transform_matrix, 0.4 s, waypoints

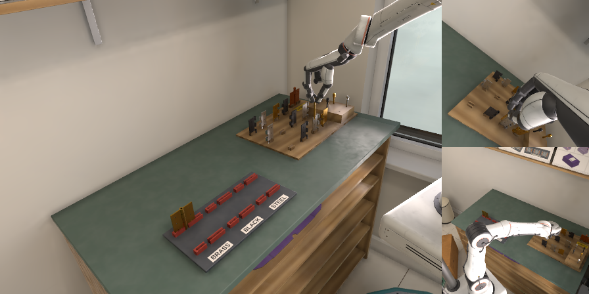R 644 -49 186, 9 0 -100, 97 23 9, 0, tips 23 57 176, 33 74 178, 9 78 177, -14 61 79, -31 60 72. Base. Camera -154 782 671, 76 -39 -51, -51 -85 -11
matrix: -0.233 0.969 0.088 0.644 0.972 0.233 0.005 -0.049 -0.016 0.087 -0.996 0.186; gripper: 0.000; thumb: 0.023 0.057 0.176; index: 0.033 0.074 0.178; middle: 0.009 0.078 0.177; ring: -0.014 0.061 0.079; little: -0.031 0.060 0.072
base: 0.000 0.000 0.000

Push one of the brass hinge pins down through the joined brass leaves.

matrix: -0.234 0.968 0.090 0.612 0.972 0.234 0.013 0.099 -0.008 0.091 -0.996 0.194; thumb: 0.022 0.069 0.172; index: 0.033 0.069 0.176; middle: 0.009 0.072 0.175; ring: -0.014 0.062 0.079
